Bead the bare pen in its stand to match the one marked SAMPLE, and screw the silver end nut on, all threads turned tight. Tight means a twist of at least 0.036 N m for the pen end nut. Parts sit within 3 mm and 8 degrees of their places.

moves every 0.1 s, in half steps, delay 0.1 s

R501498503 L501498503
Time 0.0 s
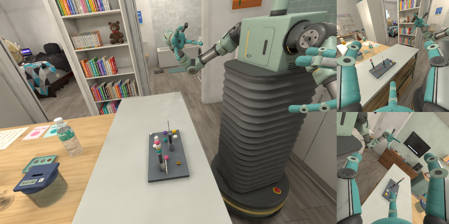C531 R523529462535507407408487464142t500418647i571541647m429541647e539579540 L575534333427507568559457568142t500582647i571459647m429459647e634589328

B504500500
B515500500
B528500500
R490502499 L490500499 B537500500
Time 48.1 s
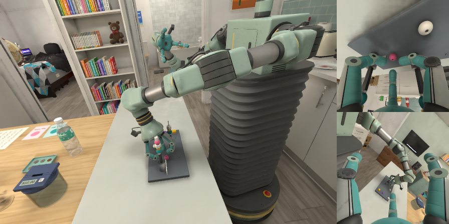C531 R504529457535507407408487464142t500418647i571541647m429541647e521579535 L488612358535592480490524596029t500523633i520489632m481489633e531532351

L507510498
L508520496
L510528495
L509526497
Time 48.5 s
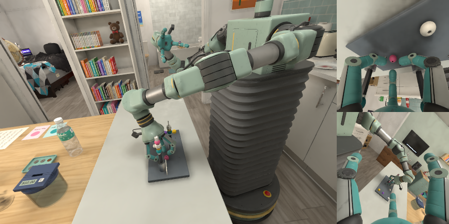C531 R504529457535507407408487464142t500418647i571541647m429541647e521579535 L488614357535592480490524596029t500523633i520489632m481489633e532533351

L509522497
L507516498
hold
hold
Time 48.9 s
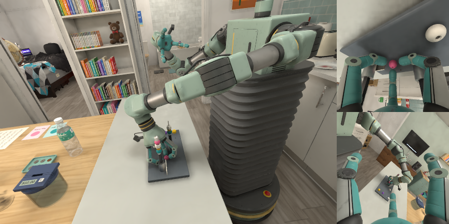C531 R504529457535507407408487464142t500418647i571541647m429541647e521579535 L489618357535592481490524596029t500523632i520489632m481489633e532536351

Lt500500501
Lt500495501i496502500m504503500
hold
Li496502500m504503500
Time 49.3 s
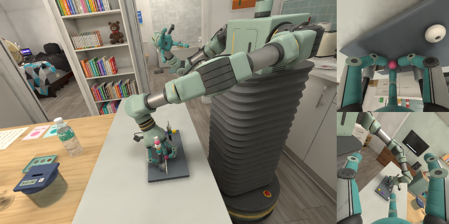C531 R504529457535507407408487464142t500418647i571541647m429541647e521579535 L489618357535592481490524597025t500520632i518489632m482490633e532536351

Lt500497500i496502500m505502500
Lt500497500i496502500m505502500
Lt500497500i496502500m505502500
Lt500496500i496503500m500501500
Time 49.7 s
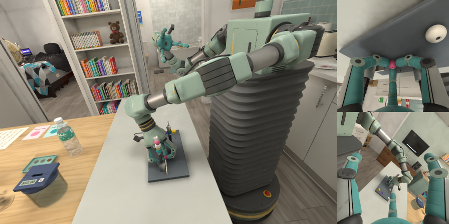C531 R504529457535507407408487464142t500418647i571541647m429541647e521579535 L489618357535592481490524597015t500515632i514492633m487492633e532536351

Lt500500499i498501499m503502498
Lt500497497i495503496m506504495
Li495503495m508504494
Lm507504496
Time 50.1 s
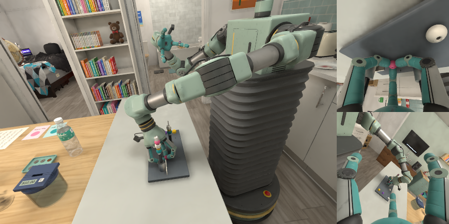C531 R504529457535507407408487464142t500418647i571541647m429541647e521579535 L489618357535592480490524596013t500515632i513493632m488493632e532536351

Lm506503496
hold
hold
L502488501m505503497
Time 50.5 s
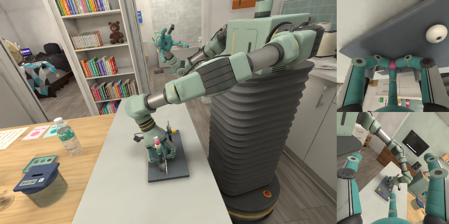C531 R504529457535507407408487464142t500418647i571541647m429541647e521579535 L489618357535592480490524596013t500515632i513493632m488493632e532536351

L499478502
L494458506500502500500
L490444511502510501500
L486434518507530504500
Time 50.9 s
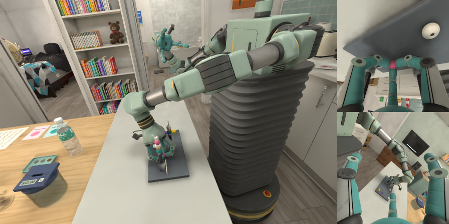C531 R504529457535507407408487464142t500418647i571541647m429541647e521579535 L488614358535592480491524597013t500515632i513493632m488493632e532534351

L486436523512554508500
L488438525514570509500
L488438525514576509500e513456481
L489438528512578508500t500496497i493503496m507504496
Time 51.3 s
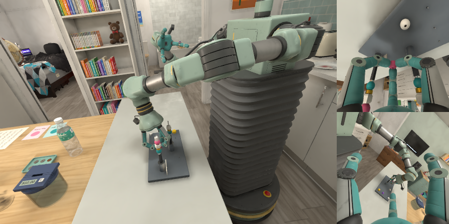C531 R504529457535507407408487464142t500418647i571541647m429541647e521579535 L485604362524594477521518596013t500515632i513493632m488493632e532525349

L491440529508578509500t500495497i493504495m507504495
L493440529504580508500i492504495m508505495
L497438528502580507500
L502436526498580506500
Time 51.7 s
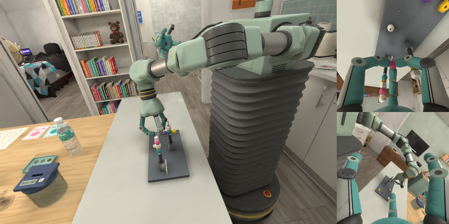C531 R504529457535507407408487464142t500418647i571541647m429541647e521579535 L482593367507596474562516577012t500515632i513493632m488493632e535517346

L509438524496578505500
L520438517492578504500
L530442510488578505500
L544450500486578504500
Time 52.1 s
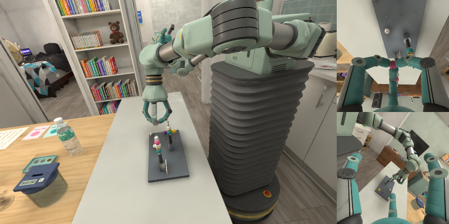C531 R504529457535507407408487464142t500418647i571541647m429541647e521579535 L483583370491595471590520539012t500515632i513493632m488494632e539507343

L553460492484574503500
L556474491487556502500
L549486493491536501500
L532494498496518501500t500497498i495503497m505503498
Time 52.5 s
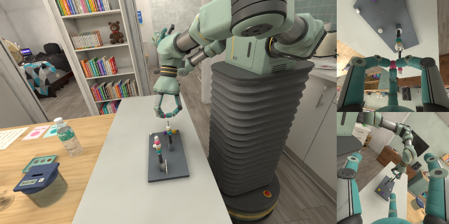C531 R504529457535507407408487464142t500418647i571541647m429541647e521579535 L491577370477592469597524499012t500515632i513493632m488494632e546498337

hold
Lm505503497
hold
hold
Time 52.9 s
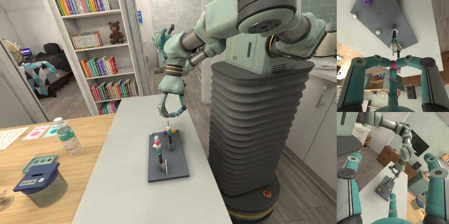C531 R504529457535507407408487464142t500418647i571541647m429541647e521579535 L494577370475592469597524493013t500515632i513493632m488493633e549497335

hold
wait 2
L503508499
L502518501
L503522499
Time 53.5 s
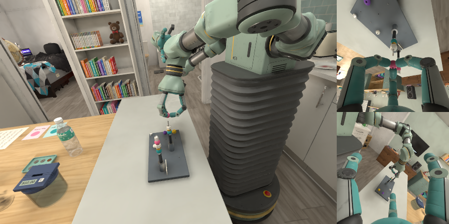C531 R504529457535507407408487464142t500418647i571541647m429541647e521579535 L494577370475592469597524493012t500515632i513493632m488494632e548497335

L502518501
L503512499
L502508501
L503506499
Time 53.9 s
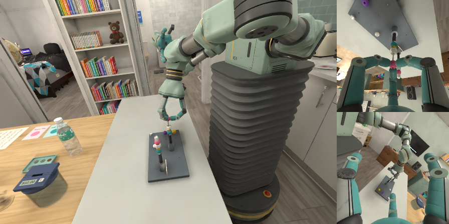C531 R504529457535507407408487464142t500418647i571541647m429541647e521579535 L494581370475592469597524493013t500515632i513493632m488494632e547499335

L503506499
hold
hold
hold
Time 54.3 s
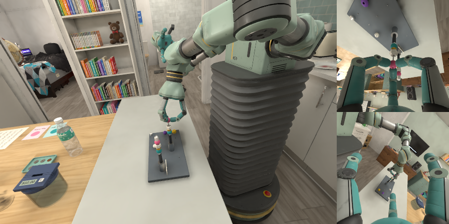C531 R504529457535507407408487464142t500418647i571541647m429541647e521579535 L493582370475592469597524493013t500515632i513493632m488494632e547500335

L504506501
L502516501
L503522499
L503520499e492524499
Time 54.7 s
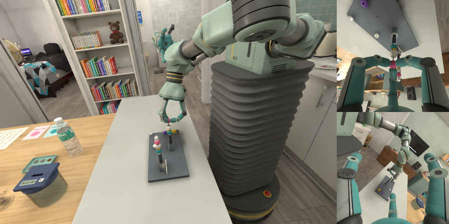C531 R504529457535507407408487464142t500418647i571541647m429541647e521579535 L494583370475592469597524493013t500515632i513493632m488494632e547501335

L503512499
Lt500497498i496502497m504502497
Lt500499499i499501499m501501499
Lt500501500i501500500m499500500
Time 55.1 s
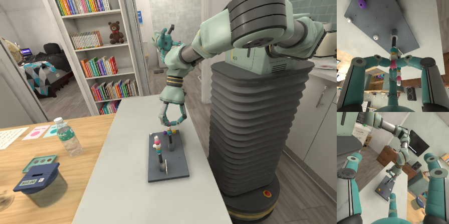C531 R504529457535507407408487464142t500418647i571541647m429541647e521579535 L493586370475592469597524493013t500515632i513493632m488493632e546504335

Lt500502500i502499500m498499500
Lt500504500i503498500m497498500
Lt500505500i504497500m496498500
Lt500505500i504497500m494496500
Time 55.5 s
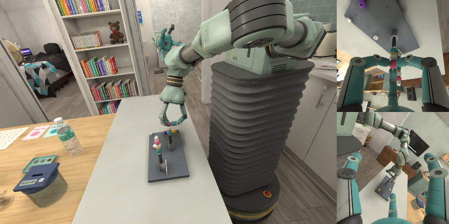C531 R504529457535507407408487464142t500418647i571541647m429541647e521579535 L493586370475592469597524493017t500517632i515492632m486492632e546504335

hold
Lm497498500
hold
Lt500500501
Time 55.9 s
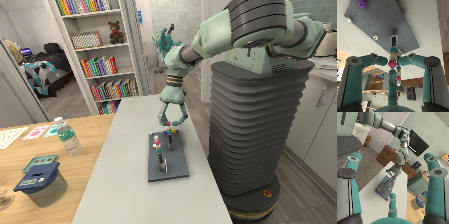C531 R504529457535507407408487464142t500418647i571541647m429541647e521579535 L493586370475592469597524493028t500522632i519490632m481489632e546504335

hold
hold
L503478499t500498499i499500499m502501499
L502458501t500496498i496502498m505503498
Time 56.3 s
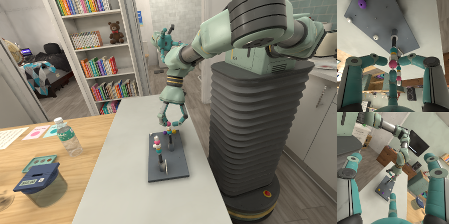C531 R504529457535507407408487464142t500418647i571541647m429541647e521579535 L493586370475592469597524493028t500522633i519490632m481489633e546504335

L499454508t500499499i499500500m501501499
L494468519502498501500t500497499i496502499m504502498
L478496541511484499500t500501501i501499501m499499501
L459522560522470497500i501499501
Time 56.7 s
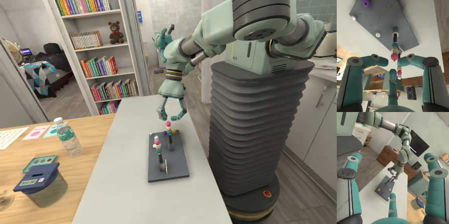C531 R504529457535507407408487464142t500418647i571541647m429541647e521579535 L493580371475592470597524494022t500520631i516490631m483491631e547500336

L442548576532456493500
L431568576535446490500
L428582573535442488500
L430590568536440486500
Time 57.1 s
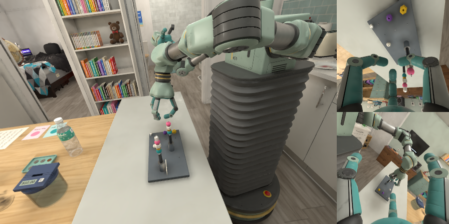C531 R504529457535507407408487464142t500418647i571541647m429541647e521579535 L484587383484597479596520519024t500520632i517490632m483490632e538509344

L437596559534440486500
L446596550530444486500
L464586534520462492500
L479568520
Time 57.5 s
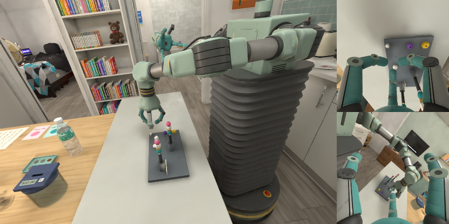C531 R504529457535507407408487464142t500418647i571541647m429541647e521579535 L473603394498600496584504554024t500520632i517490632m483490632e529526356

L493540508
hold
L503502499500500500500
hold
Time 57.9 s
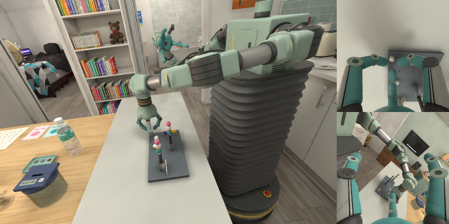C531 R504529457535507407408487464142t500418647i571541647m429541647e521579535 L470613397500600500579500561024t500520632i517490632m483490632e527534361

hold
hold
hold
hold
hold
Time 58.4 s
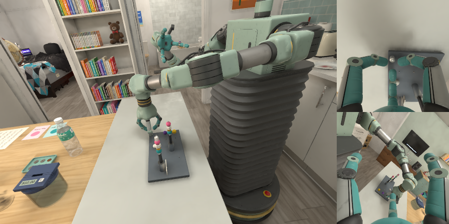C531 R504529457535507407408487464142t500418647i571541647m429541647e521579535 L469613397501600500579499561024t500520632i517490632m483490632e527534361

L503508497
L503520499
L503530499
L503528499
L503522499
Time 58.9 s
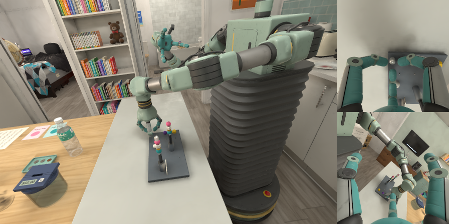C531 R504529457535507407408487464142t500418647i571541647m429541647e521579535 L469616397501600500579499561024t500520632i517490632m483490632e527536362

L503514499
L503508499
hold
hold
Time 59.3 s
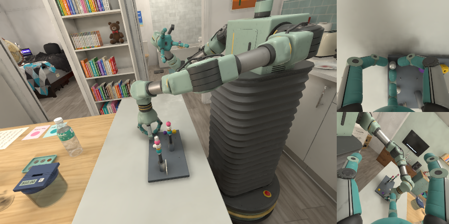C531 R504529457535507407408487464142t500418647i571541647m429541647e521579535 L469619397501600500579499561024t500520632i517490632m483490632e527539363

Lt500496500i497502500m503502500
Lt500495500
Li496502500m504502500
Lt500496500i496502500m504502500
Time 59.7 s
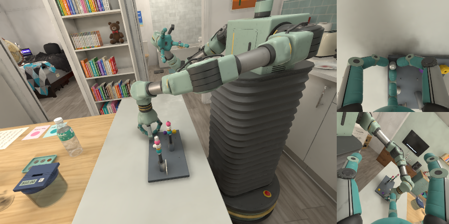C531 R504529457535507407408487464142t500418647i571541647m429541647e521579535 L469620397501600500579499561019t500517632i516491632m485491632e527539363

Lt500497500i496502500m504502500
Lt500497500i496503500m504502500
Li496503500m501501500
Lt500499499i498502498m502502498
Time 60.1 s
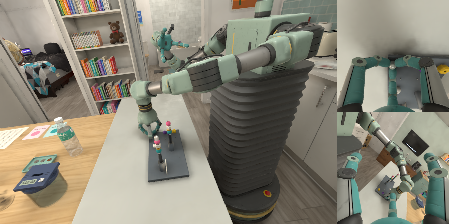C531 R504529457535507407408487464142t500418647i571541647m429541647e521579535 L469620397501600500579499561011t500513632i512493632m488493632e527539363

Lt500497497i495503496m506503496
Lt500495496i494504494m507504494
Lt500497498i496502497m505503497
hold
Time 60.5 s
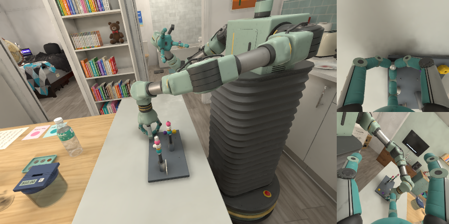C531 R504529457535507407408487464142t500418647i571541647m429541647e521579535 L469620397501600500579499561009t500513631i511494631m489494631e527539363

hold
hold
L503488499t500497498
L504476499
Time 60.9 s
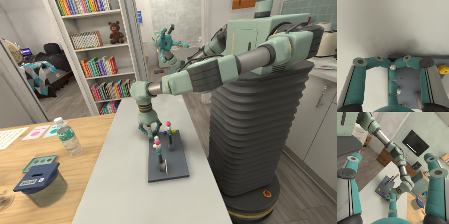C531 R504529457535507407408487464142t500418647i571541647m429541647e521579535 L469620397501600500579499561009t500513632i511494631m489494632e527539363

L506456496i495503497m505503497
L509444492500492500500t500496498
L510442489500464500500m506503496
L512454489500432500500e508484482
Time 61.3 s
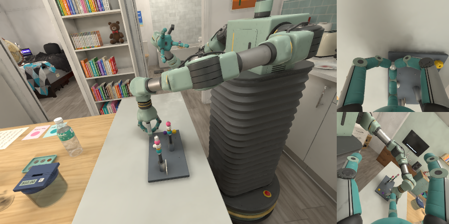C531 R504529457535507407408487464142t500418647i571541647m429541647e521579535 L469614397500600500578500562009t500513631i511494631m489494631e527535361

L513462487500408500500e506498483
L513468487500398500500e508502482
L513468487500396500500t500495497i494503496m507504495e507494483
L513466485500396500500i493504496e505492485
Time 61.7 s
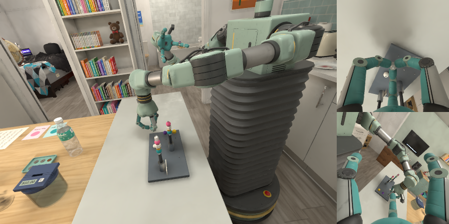C531 R504529457535507407408487464142t500418647i571541647m429541647e521579535 L471607395500600500542500591009t500513632i511494631m489494631e529532357

L513466485500396500500e507494483
L516470484500396500500
L516468484500394500500
L516470484500396500500
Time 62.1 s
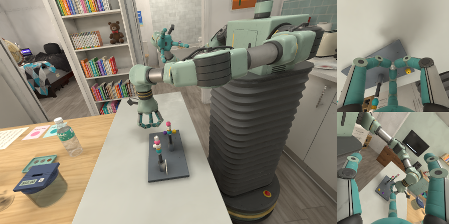C531 R504529457535507407408487464142t500418647i571541647m429541647e520580535 L473602393500600500481500598009t500512631i511494631m489494631e531531353

L516470482500394500500
L516470482500396500500
L516472482500396500500
L516472482500396500500
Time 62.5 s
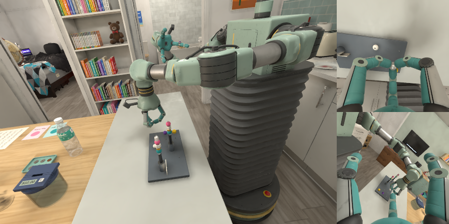C531 R504529457535507407408487464142t500418647i571541647m429541647e520579535 L475597390500600500427500568009t500512631i510494631m489494631e533530349

L518474483500396500500
L519472481498394499500
Re499496497 L519474481498396499500e509510484
L517474480500396500500
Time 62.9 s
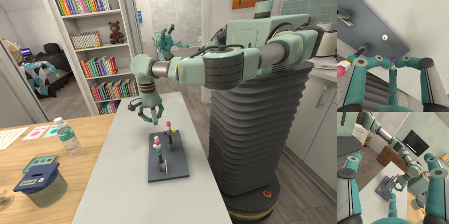C531 R504529457535507407408487464142t500418647i571541647m429541647e520579535 L478593387500600500401500513009t500512631i510494631m489494631e535530345

L517476480500396500500
L517476480500396500500
L519476479500396500500
L519474479500396500500
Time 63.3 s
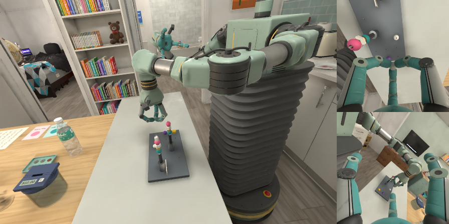C531 R504529457535507407408487464142t500418647i571541647m429541647e521579535 L480589384500600500412500452009t500512631i510494631m489494631e537531341

L519476479500396500500
L520476477500394500500
L522478478500394500500
L522480478500396500500
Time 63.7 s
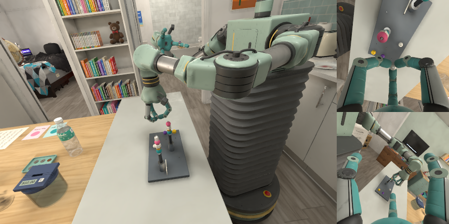C531 R504529457535507407408487464142t500418647i571541647m429541647e521579535 L483585380500600500457500410009t500512631i510494631m489494631e539532338

L522482478500396500500
L520482477500396500500e513522487
L523484476500396500500e513516485
L523488474500400500500e514506483
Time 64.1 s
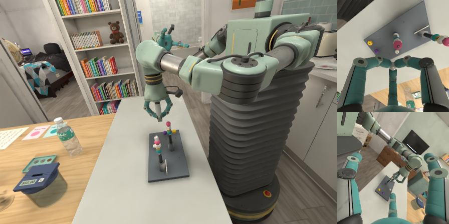C531 R504529457535507407408487464142t500418647i571541647m429541647e521579535 L486582376500600500518500402009t500512631i510494631m489494631e542534334

L526490473500420500500e517504480
L526494473500446500500
L521496480500472500500i493503495m507505495
hold
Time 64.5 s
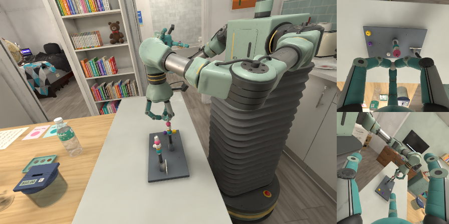C531 R504529457535507407408487464142t500418647i571541647m429541647e521579535 L490580372500600500564500423009t500512631i510494631m489494631e546536331

hold
hold
L502498501500500500500
hold
L502496501
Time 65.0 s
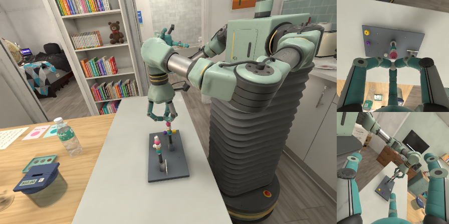C531 R504529457535507407408487464142t500418647i571541647m429541647e521579535 L491580370500600500568499426009t500512631i510494631m489494631e547536329

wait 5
L510498501500474500500e503496497
L516500501500448500500e503502497
L517502499500428500500
L515504499500424500500
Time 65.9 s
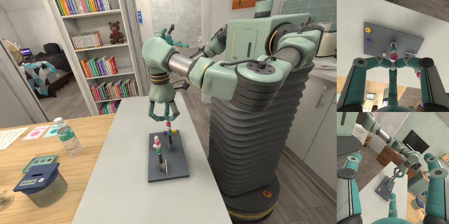C531 R504529457535507407408487464142t500418647i571541647m429541647e521579535 L492580370500600499580499440009t500512631i510494631m489494631e547536329

L511504499500430500500
L508506501500440500500
L504508499500462500500
L502510501
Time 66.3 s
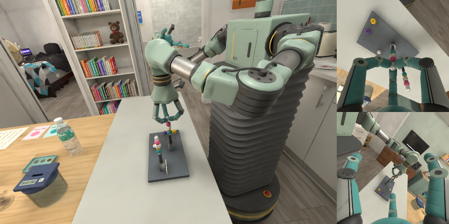C531 R504529457535507407408487464142t500418647i571541647m429541647e521579535 L494582370501600500597499476009t500512631i510494631m489494631e548539329

L502508501
L502508501
L503504499
hold
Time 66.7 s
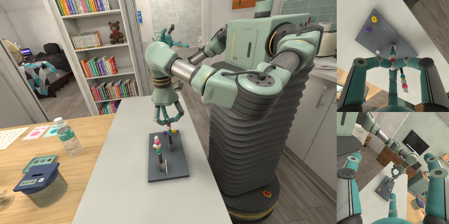C531 R504529457535507407408487464142t500418647i571541647m429541647e521579535 L494584370501600500598499480008t500512631i510494631m489494631e548541329

hold
L503500499500546500500i495503497m507504496
L503500499500592500500
L503500499500626500500
L504500499500636500500t500497498i496502497m506503496
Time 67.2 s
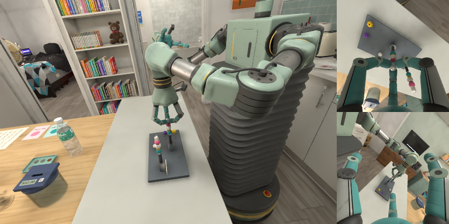C531 R504529457535507407408487464142t500418647i571541647m429541647e521579535 L494584370500600499587499450008t500512631i510494631m489494631e548540328

L503500499500640500500
L503500499500640500500
L502500501500640500500i496502498m506503497
L503500499500638500500
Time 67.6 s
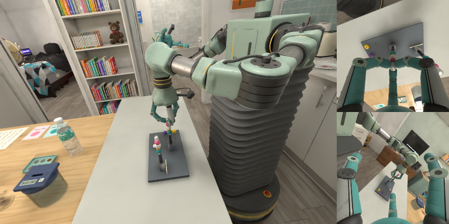C531 R504529457535507407408487464142t500418647i571541647m429541647e521579535 L494584370500600499522499402009t500512631i510494631m489494631e549533327

L503500499500638500500
L503500499500638500500
L504500499500640500500
L504500499500640500500
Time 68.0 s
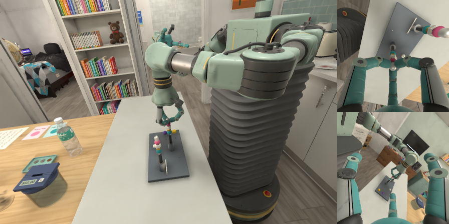C531 R504529457535507407408487464142t500418647i571541647m429541647e521579535 L494584370499600499443499418009t500512631i510494631m489494631e549528326

L503500499500640500500
L502500501500638500500
L502500501500638500500
L502500501500640500500
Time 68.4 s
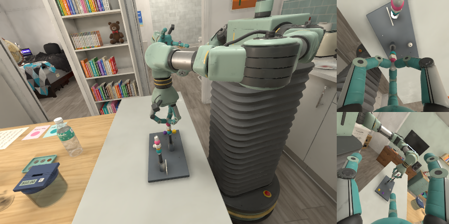C531 R504529457535507407408487464142t500418647i571541647m429541647e521579535 L494584370499600500401499487009t500512631i510494631m489494631e549523326

L503498499500640500500
L503498499500640500500
L503500499500638500500
L503500499500638500500e496492505
